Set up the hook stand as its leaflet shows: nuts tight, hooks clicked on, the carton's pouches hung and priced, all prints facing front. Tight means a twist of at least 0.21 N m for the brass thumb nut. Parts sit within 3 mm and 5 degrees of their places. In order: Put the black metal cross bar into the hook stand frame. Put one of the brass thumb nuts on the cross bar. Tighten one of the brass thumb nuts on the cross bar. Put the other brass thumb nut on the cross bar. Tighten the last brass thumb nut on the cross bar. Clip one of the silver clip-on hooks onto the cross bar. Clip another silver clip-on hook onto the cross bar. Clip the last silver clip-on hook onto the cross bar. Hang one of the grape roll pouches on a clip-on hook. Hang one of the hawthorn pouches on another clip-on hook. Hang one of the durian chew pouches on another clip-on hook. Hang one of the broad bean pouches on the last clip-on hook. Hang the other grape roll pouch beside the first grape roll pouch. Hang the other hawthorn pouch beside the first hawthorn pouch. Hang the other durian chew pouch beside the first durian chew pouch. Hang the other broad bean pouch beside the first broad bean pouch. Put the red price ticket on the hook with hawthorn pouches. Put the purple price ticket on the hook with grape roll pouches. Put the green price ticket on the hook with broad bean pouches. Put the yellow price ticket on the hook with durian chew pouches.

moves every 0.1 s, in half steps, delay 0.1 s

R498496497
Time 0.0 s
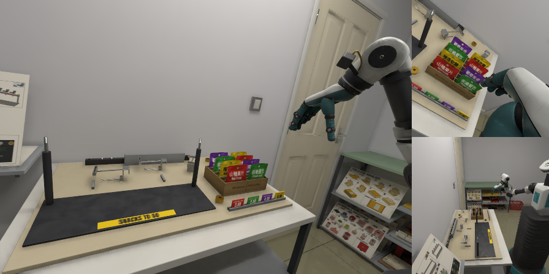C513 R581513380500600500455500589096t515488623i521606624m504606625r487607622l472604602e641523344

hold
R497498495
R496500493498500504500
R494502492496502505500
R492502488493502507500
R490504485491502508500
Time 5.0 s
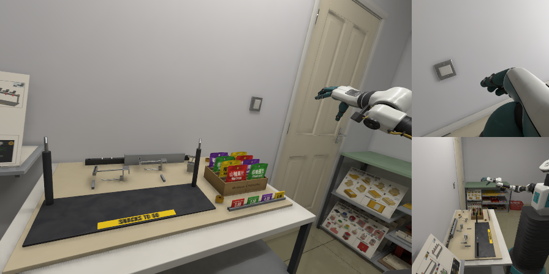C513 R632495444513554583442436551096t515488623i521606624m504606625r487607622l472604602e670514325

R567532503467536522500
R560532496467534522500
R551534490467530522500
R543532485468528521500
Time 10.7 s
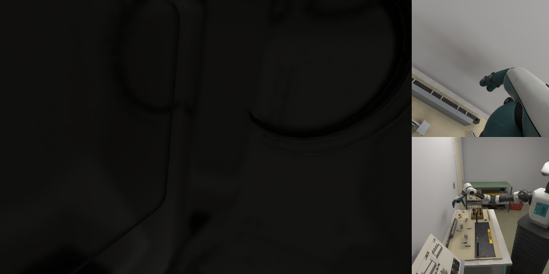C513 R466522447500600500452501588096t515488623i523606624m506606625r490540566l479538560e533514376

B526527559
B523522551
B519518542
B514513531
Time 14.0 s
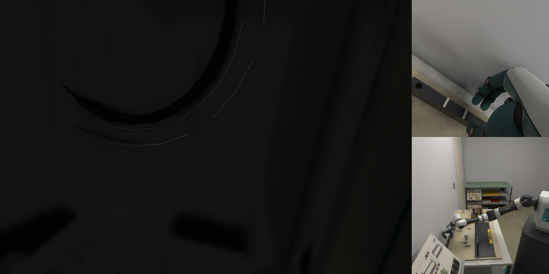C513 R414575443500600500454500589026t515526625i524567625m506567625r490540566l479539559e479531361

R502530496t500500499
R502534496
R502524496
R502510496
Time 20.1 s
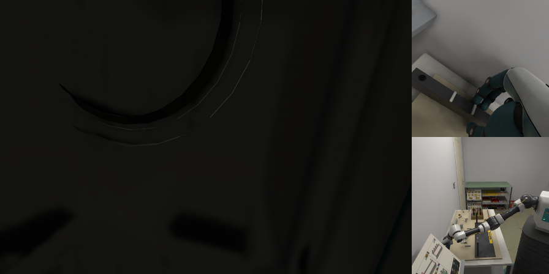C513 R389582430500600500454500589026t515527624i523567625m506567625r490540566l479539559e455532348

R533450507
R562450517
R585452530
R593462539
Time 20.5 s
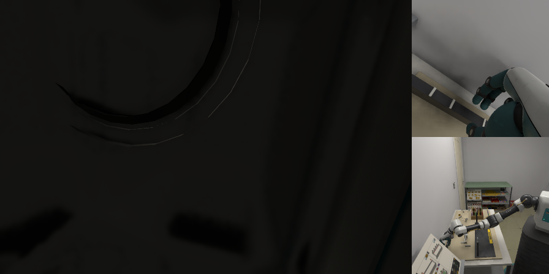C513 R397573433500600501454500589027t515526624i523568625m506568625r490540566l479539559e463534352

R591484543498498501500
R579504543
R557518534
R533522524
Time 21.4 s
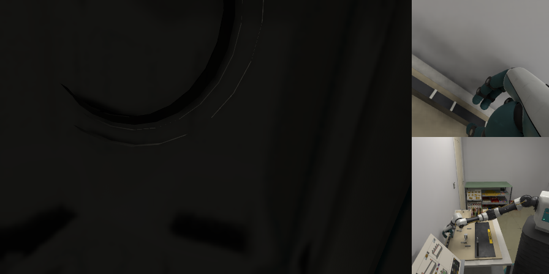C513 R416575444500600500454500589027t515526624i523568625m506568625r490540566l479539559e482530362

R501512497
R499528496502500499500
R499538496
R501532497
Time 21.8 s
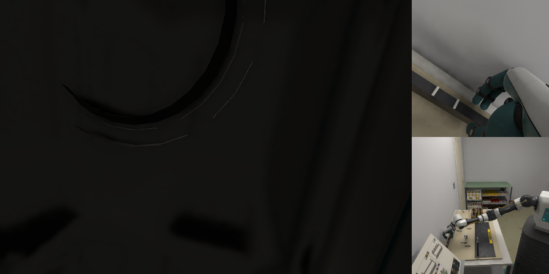C513 R416579444500600500454500589027t515526624i523568625m506568625r490540566l479539559e481531361

R502516496
R502504496
hold
Rt500504500i500496500m500495500
hold
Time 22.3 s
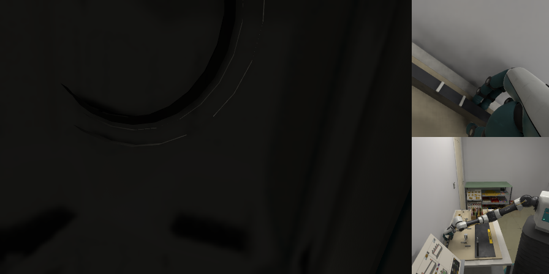C513 R416583444500600500454500589027t515526624i523568625m506568625r490540566l479539559e479533359

Rt500504500i500496500m500495500
Rt500504500i500496500m500495500
Ri500496500m500495500
Rt500503500i500496500m500495500
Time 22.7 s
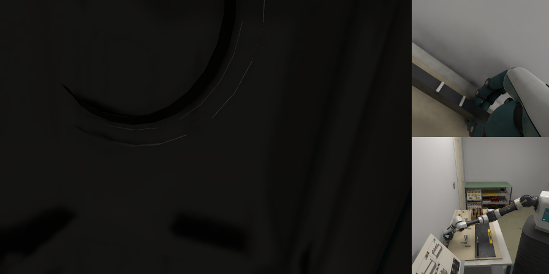C513 R416583444500600500454500589017t515530624i523563625m506562625r490540566l479539559e479533359

Rt500504500i500495500m500500499
Rt499500500i500499500m500498499
Rt500509497i499497498m500494497r500500499l500501499
Rt502517494i498492497m499489496r500500497l500501498
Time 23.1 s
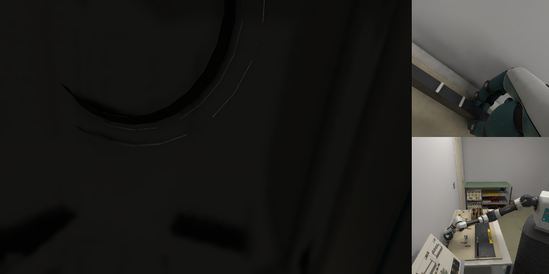C513 R416583444500600500454500589014t515532625i524560626m506560625r490540566l479539559e479533359

Rt503524491i498489496m499487495l501500497
Rr500500497l501500497
Rr500500497
Rm499488494r500500497l500500498
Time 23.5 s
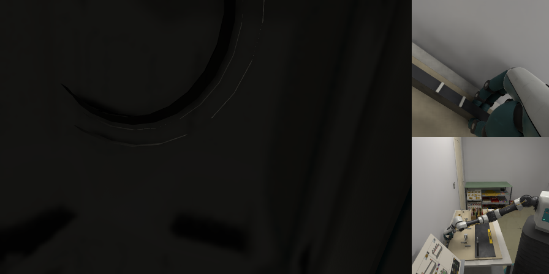C513 R416583444500600500454500589011t515533624i523559625m506559626r490540562l479539556e479533359

Rr500500497l500500498
hold
R501484497r500501497l500501498
R494466499
R487442502
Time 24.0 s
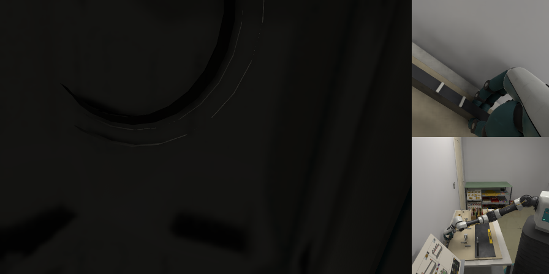C513 R416583444501600500454500589011t515533624i523559625m506559625r490540559l479540553e479533359

R482428502t502523491r500501499l500501499
R488422501507498496500
R498428497516494484500
R508434494523490477500i499489496r499501499l500501499
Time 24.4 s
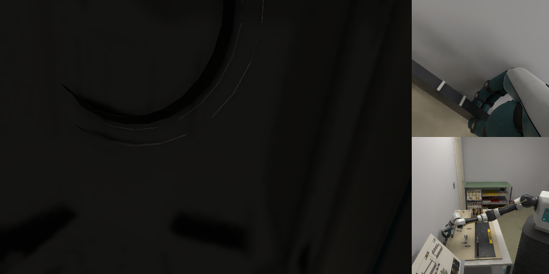C513 R413571445501600502453499588011t516533624i523559625m506559625r490541557l478541552e477529361

R513440491525488473500
R514440488527488472500
R513438487529488471500
R511432483530488473500
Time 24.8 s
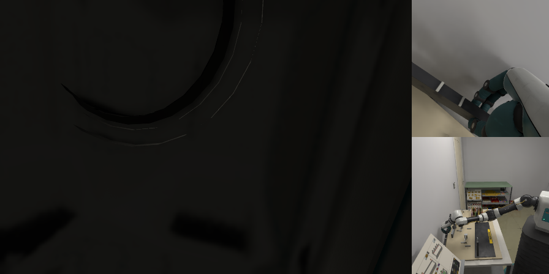C513 R416559445518596520446493584010t516533624i524559625m506559625r490542556l478542551e478530361

R509428482529488476500
R507424478529486476500
R503420476530484477500
R500418471530484477500
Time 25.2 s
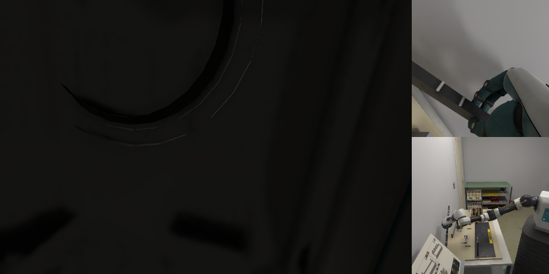C513 R418545443532585541437487576010t516533624i524559625m506559625r490542556l478542551e481531361

R495412467532482479500
R489410462528480481500
R483406456528476484500
R476404449527472487500
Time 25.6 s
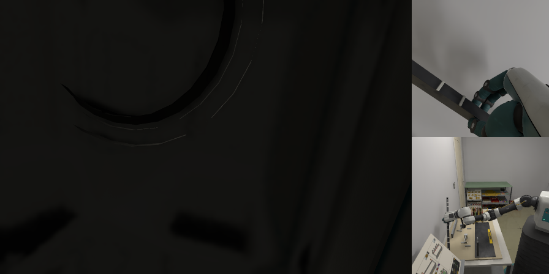C513 R417528438537569562426482564010t516533624i524559625m506559625r490542556l478542551e482531361

R471408445525468491500
R466412441521466496500
R461416435519464499500
R458420430516462502500
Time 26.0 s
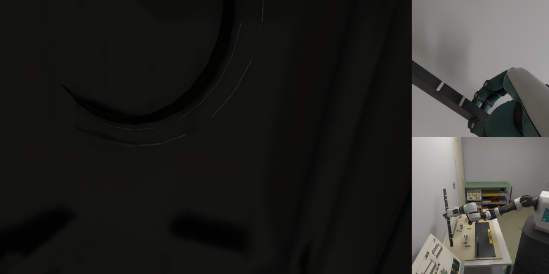C513 R410509428526554580412478543010t516533624i524559625m506559625r490542556l478542551e483530362

R457424425513462506500
R459440431503468512500
R460464447490478521500
R463488467478492524500
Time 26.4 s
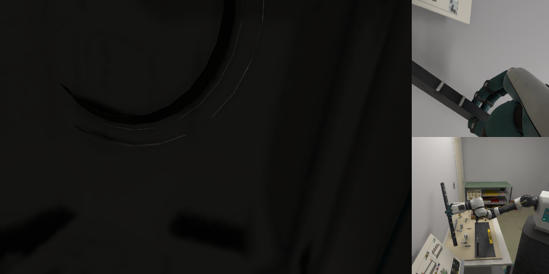C513 R401495415502547588406471518010t516533624i524559625m506559625r490542556l478542551e482529363

R470504484471502524500t500523491m500489495r500501500
R473514492468508524500
R474516493468510524500
R472518490468512524500
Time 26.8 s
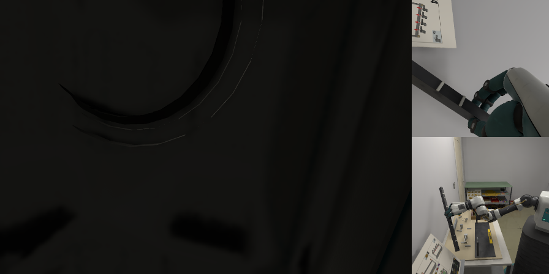C513 R394496410492562578412459523010t515533624i524559625m507559625r490543556l478542551e474531359

R472516487470512523500
R468516485468512521500
R466516482467514519500
R463518477467514519500
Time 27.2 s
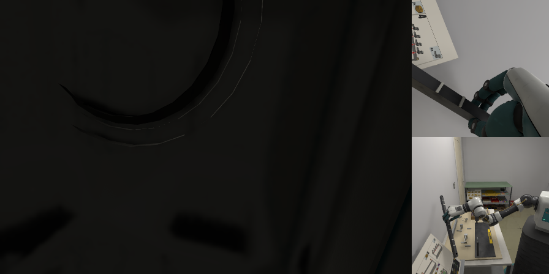C513 R387502408487577563421453540010t515533624i524559625m507559626r490543556l478542551e465533354

R459518472466514518500
R456520467465514516500
R454518461465514516500
R448522451464516514500
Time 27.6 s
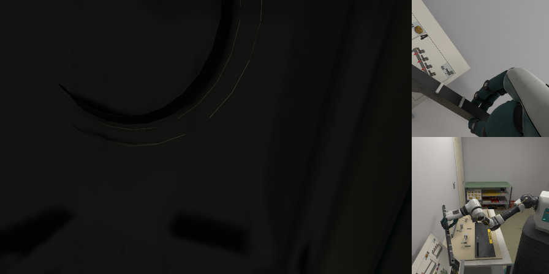C513 R378507403482588544432456559010t515533624i524559625m507559626r490543556l478542551e453534346

R444522441465516512500t502523491
R441522429467516508500
R439522416468518502500
R439520406470516498500
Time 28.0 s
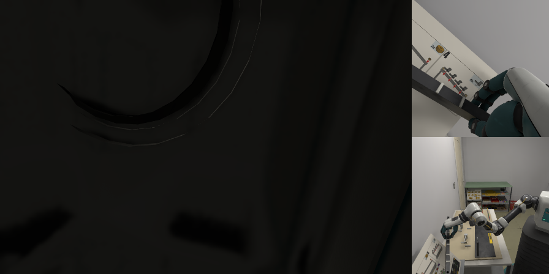C513 R367513391478595523443468575010t515533624i524559625m507559626r490543556l478542551e441532335

R442518399475514495500
R452514395480512492500
R458510391483510489500
R465504386489508488500
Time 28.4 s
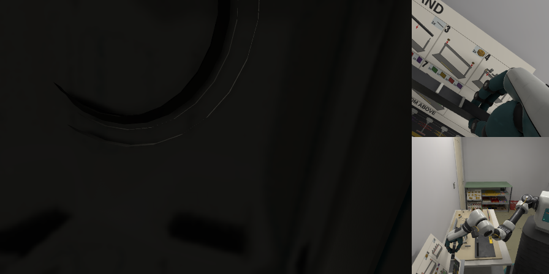C513 R355518371483598507451485586010t515533624i524559625m507559626r490543556l478542551e428528319

R470500383493506486500
R474496382494504484500
R482492387497502485500t503523491
R488488402501502487500
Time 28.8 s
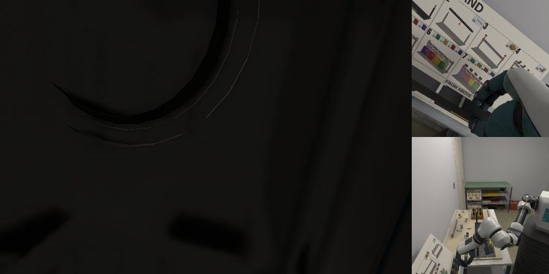C513 R348520347492600502454495589010t515533624i524559625m507559626r490543556l478542551e421523302

R493488428502502492500
R497490456501500494500
R501494480
hold
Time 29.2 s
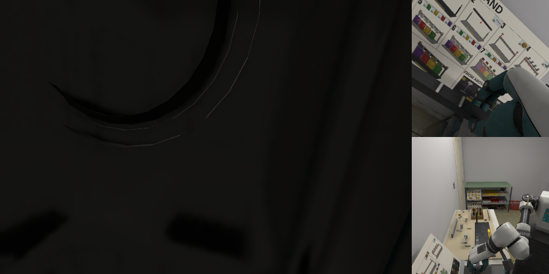C513 R346519332499600503455497589010t516533624i524559625m507559626r490543556l478542551e419519291

hold
hold
hold
B499499500
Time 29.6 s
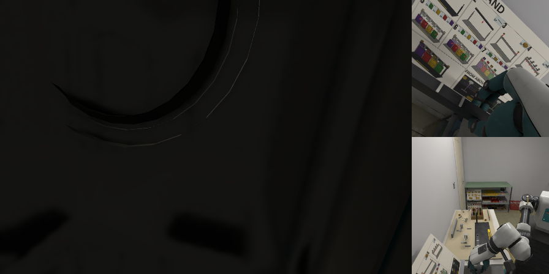C513 R346519332500600502454498589010t515533624i524559625m507559626r490543556l478542551e419519291

B496497500
B492494500
B488490500
B484486500
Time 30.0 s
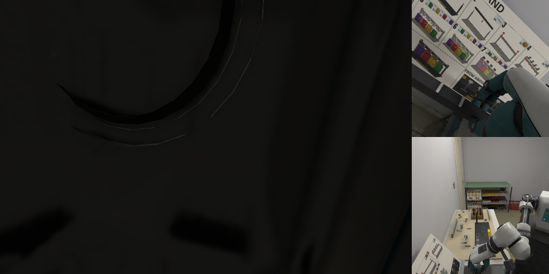C513 R347519332500600502454498589010t515533624i524559625m507559626r490543556l478542551e421519292

B479483500
B475479500
B472476500
B469474500
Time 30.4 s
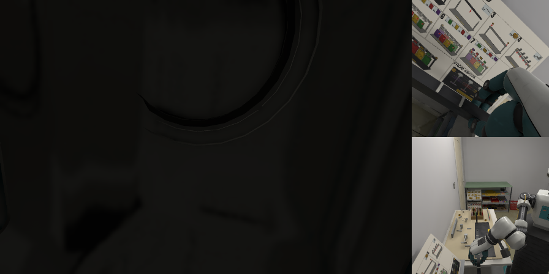C513 R356519337500600502454498589010t515533624i524559625m507559626r490543556l478542551e430519297

B465472500
B462469500
B460467500
B459466500
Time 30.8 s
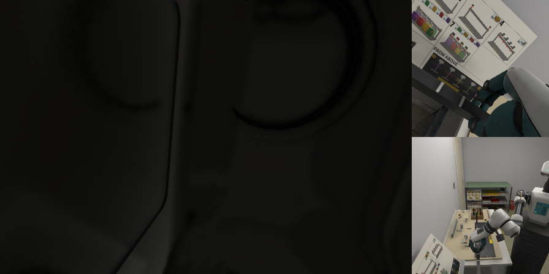C513 R371519345500600502454498589010t515533624i524559625m507559626r490543556l478542551e446519305

Rt504523491 B458465500
B457464500
B456464500
B456464500
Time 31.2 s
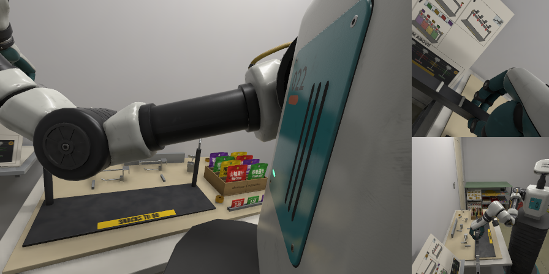C513 R394519357500600502454498589010t516533624i524559625m507559626r490543556l478542551e466519316

B456463500
B457464500
B457465500
B459466500
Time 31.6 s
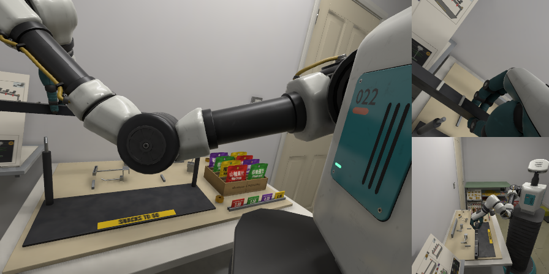C513 R415519369500600502454498589010t517533624i524559625m507559626r490543556l478542551e487519328

B462468500
B464469500
B466472500
B469474500
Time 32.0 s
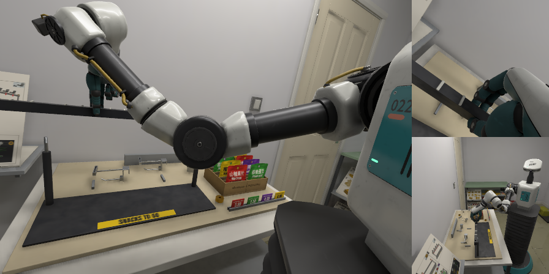C513 R434519379500600502454498589010t517533624i524559625m507559626r490543556l478542551e506519338

B472477500
B476480500
B480484500
B485487500
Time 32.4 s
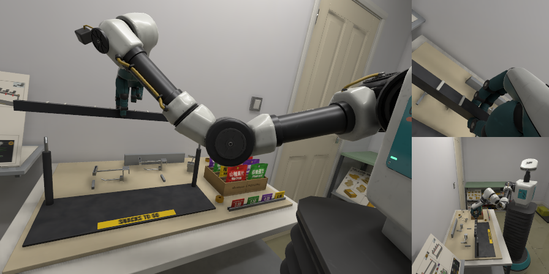C513 R447519386500600502454498589010t517533624i524559625m507559626r490543556l478542551e520519345

B488490500
B493494500
hold
Rt502523491
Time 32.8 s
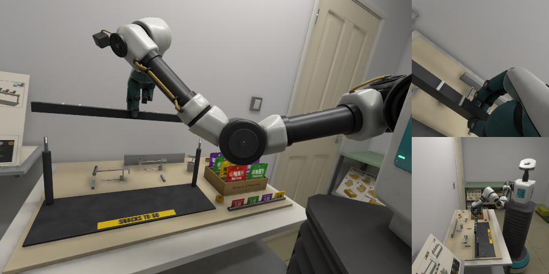C513 R453519389500600502454498589010t517533624i524559625m507559626r490543556l478542551e525519348

hold
hold
hold
hold
